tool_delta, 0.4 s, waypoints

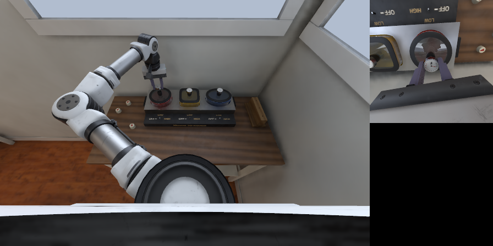R -150 477 551, 0 100 1, -99 0 -17, 33. Base. Head 0 57. Camera 1452, 0 84 54, 100 0 0

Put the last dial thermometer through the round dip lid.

R500500528500502501467 B499500500
